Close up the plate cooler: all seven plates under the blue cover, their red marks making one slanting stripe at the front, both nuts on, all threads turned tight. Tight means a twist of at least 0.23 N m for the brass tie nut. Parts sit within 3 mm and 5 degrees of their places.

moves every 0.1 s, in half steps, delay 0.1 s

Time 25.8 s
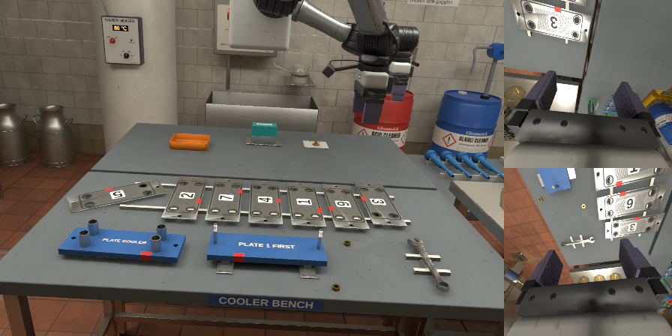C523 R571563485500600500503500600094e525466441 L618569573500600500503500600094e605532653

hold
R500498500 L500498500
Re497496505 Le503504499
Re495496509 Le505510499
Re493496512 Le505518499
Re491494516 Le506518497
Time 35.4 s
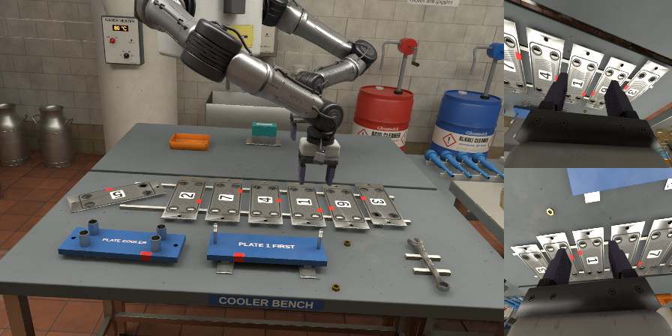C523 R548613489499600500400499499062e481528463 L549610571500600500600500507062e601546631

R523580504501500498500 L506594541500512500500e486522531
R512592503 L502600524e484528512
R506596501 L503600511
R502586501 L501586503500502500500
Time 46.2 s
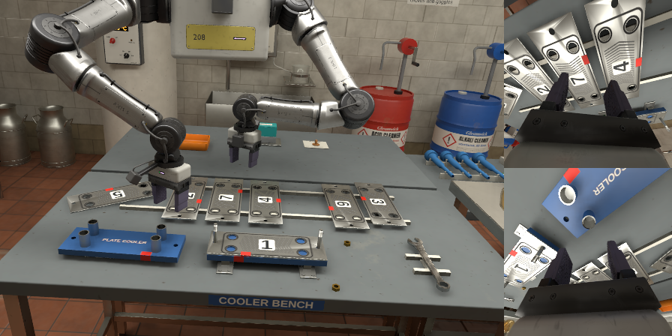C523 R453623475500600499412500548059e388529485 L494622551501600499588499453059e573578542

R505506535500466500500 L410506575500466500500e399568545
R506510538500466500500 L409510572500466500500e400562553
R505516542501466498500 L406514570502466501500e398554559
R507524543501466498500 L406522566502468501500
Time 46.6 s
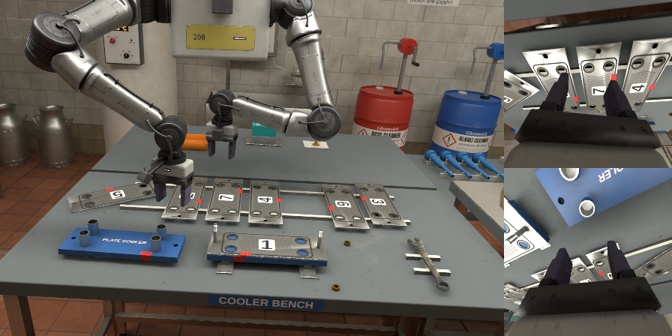C523 R454624482500600499403500525059e389529485 L476624566501600500597499476059e552591553

R507538543500468500500 L409536560500468500500
R508552542500472500500e509548512 L420552553500472500500
R505564531500482500500e508560518 L447562536500480500500
R503562515500490500500 L474562517
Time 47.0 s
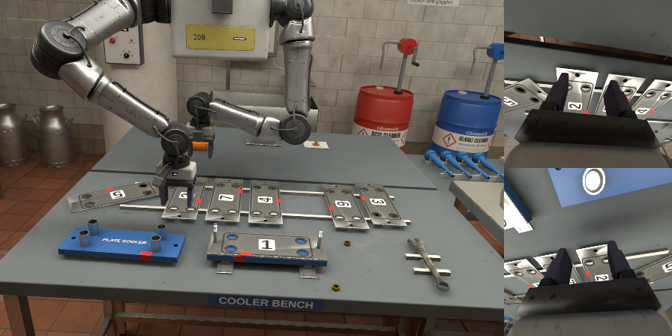C523 R455633491501600500400501504059e391538487 L458632578501600500600499497059e536597565

R503542502 L494544503500498500500
R501520498 L498522499
hold
R499502502
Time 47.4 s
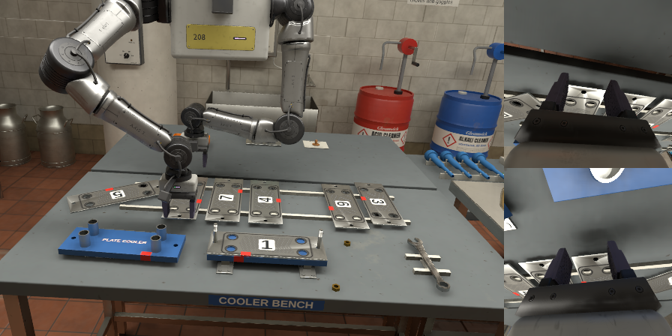C523 R456640492501600500400501501059e393542488 L456640580502600500600498499059e536598567

hold
hold
hold
R492516502500502500500 L501520494499502502500
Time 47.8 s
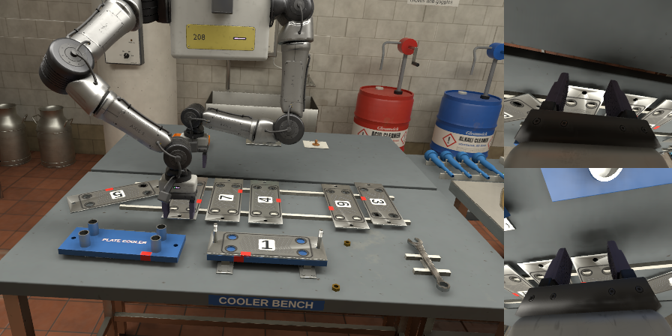C523 R456641492501600500400501501059e393542488 L456640580501600500600499499059e536598566

R486534504502504501500 L503538490499504502500e508498491
R488544505501504503500 L504546493499504502500e507498492
R496538502 L502538497e504500498
R499524509500502500500 L501524491
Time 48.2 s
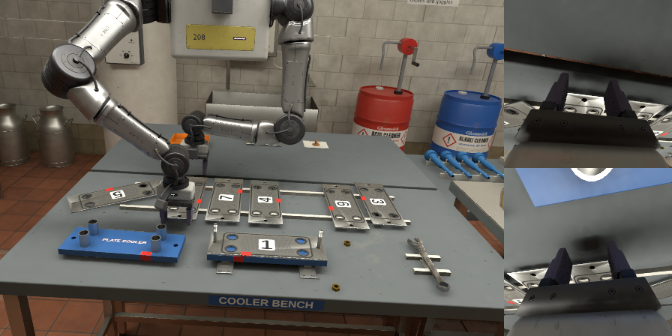C523 R454648493500600500400500503059e394547490 L456648578500600500600500497059e537597565

R500508516 L500508484
R500500521 L498500476
R501496519 L500496477
R501478522 L500478479
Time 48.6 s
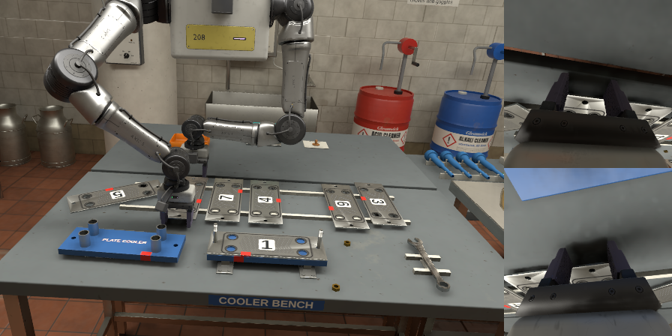C523 R453649494500600499400500504059e393548490 L456649576500600501600500496059e537597564

R501454522 L500452479
R501424519 L501420478e502492476
R501404514505504499500 L509400473495502501500e505490468
R501410498505514499500 L536408454495512501500e530482453
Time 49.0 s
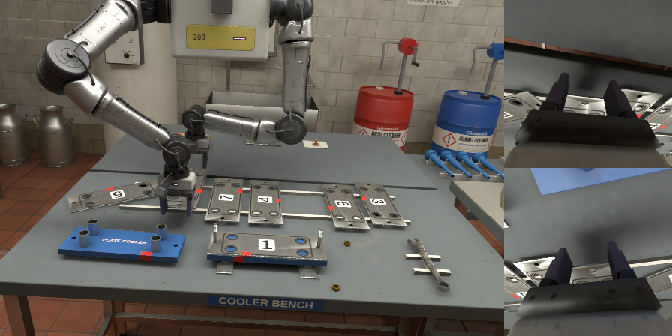C523 R453634494500600497400500505059e389539488 L457635576500600502600500495059e537596562

R503434483505524499500 L566432434495522501500e560474438
R505458475505532499500 L589456420496530500500
R506474474506534497500 L593472413495532501500
R505486475508536498500 L590482409495534501500
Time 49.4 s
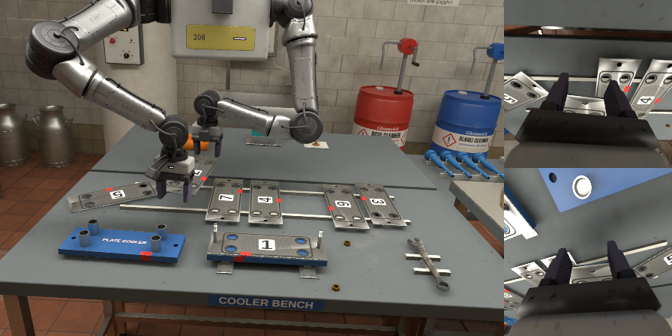C523 R453624485499600497403500525059e385533487 L473625565501600503597500475059e552590550

R509492477506534497500 L589486406495534501500
R512496479506534497500 L589490404494534503500e599428442
R515498483506534497500 L584494403494532503500e595422449
R515500486506534497500 L581494401494532503500
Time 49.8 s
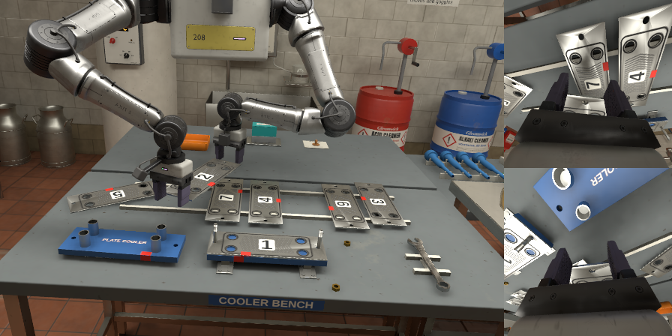C523 R453623477499600498412500548059e385533487 L492623549501600503588501452059e573577540

R519500488504534498500 L579494400494532503500
R520500489504534498500 L577496397494532503500
R525500489505534496500 L575496396494532503500
R527498490505534496500 L570494395494532503500
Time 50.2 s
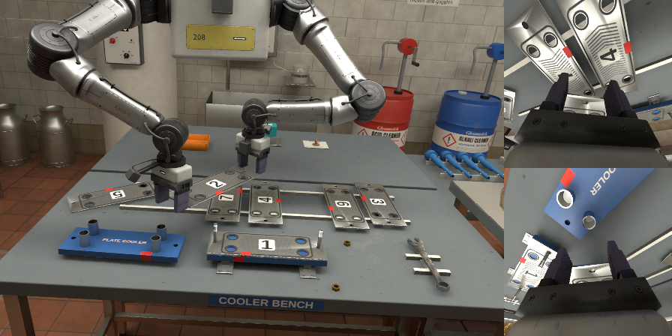C523 R454623471498600497426501568059e387534487 L510624532501600503573501432059e589561536

R530500492505534496500e522506494 L566494395494532503500e545430482
R534498494505534496500 L564494394495532504500
R536498493505534496500 L561494392495532504500
R540498495505534496500 L558494393495532504500
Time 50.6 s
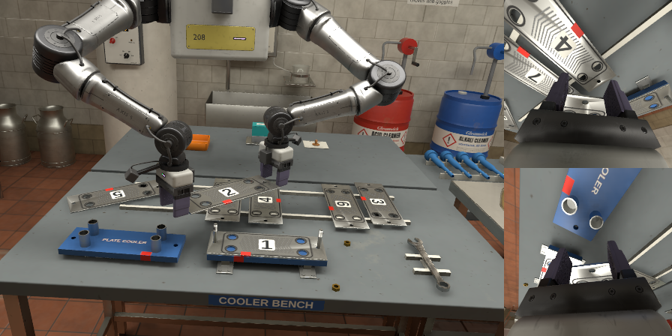C523 R457623467498600498445501583059e390536486 L526623513501600503555501417059e598548534

R541500496505534496500 L554494392495532504500
R545496494503534495500 L552494391495532504500
R548496493503534495500 L548494389495532504500
R551496495503534495500 L546496390495532504500e490472473
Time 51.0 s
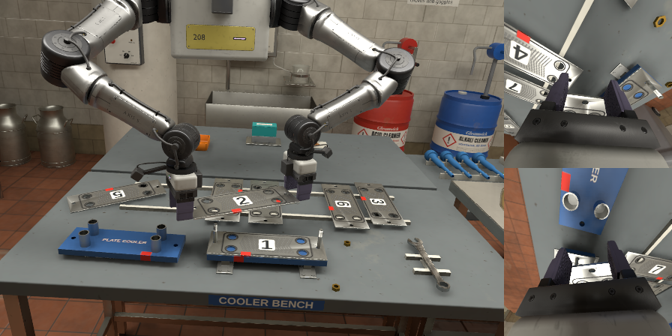C523 R462623464498600499467500594059e395538486 L540623492502600502533502406059e600541531

R553496496503534495500 L543496391495534504500e483478469
R557496494501534494500 L540496389494534506500e477484468
R559496495501534494500 L535496393497532505500
R556494496501530494500 L527496407497528505500
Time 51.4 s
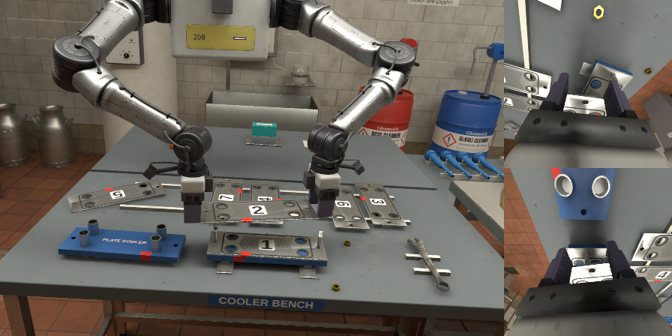C523 R470623463498600499491501600059e401540485 L552623471502600501510501400059e596537525

R549496496502524497500 L514496425497522505500
R536496498502514497500 L499498453497514505500
R528496500501508494500 L490500478498506503500
hold
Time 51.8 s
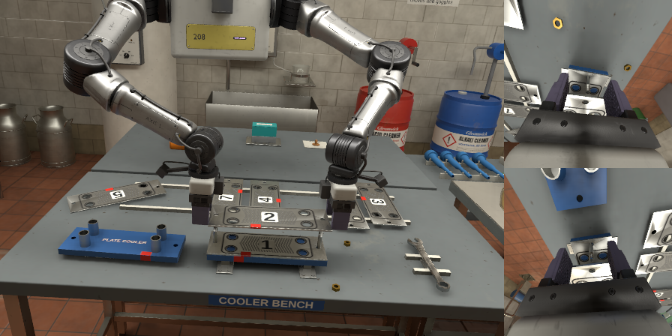C523 R475623462498600500502500600059e406542485 L557623460502600501498501400059e592537522

L480500498
R518494501500500496500
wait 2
R515508502 L478512499
R514522504 L476526498499500506500
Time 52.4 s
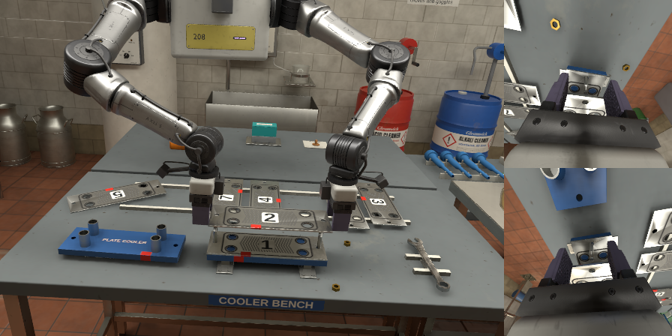C523 R475623462498600500503500600059e406542485 L557623460502600501498501400059e591538521

R514526504 L477530500
R516520505 L479522500
R518514501 L480518498
R518512501 L479516500
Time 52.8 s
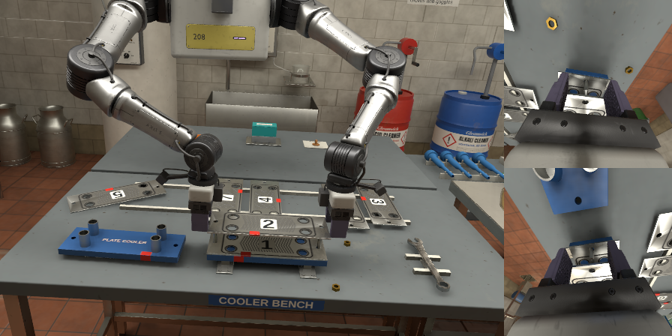C523 R474629462498600500503500600059e407545487 L556629460502600501497501400059e589541521

R517506503 L479510500
R517500503 L479504500
hold
hold
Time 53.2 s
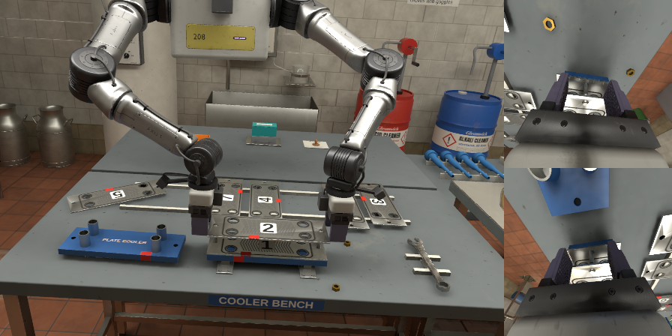C523 R474631462498600500503500600059e407546487 L556631460502600500497500400059e589542521

R517518503e515508502 L481520501
R518540501e521520508 L481542501
R517548503e526528511 L478552501
R517542503e521526512 L481546501
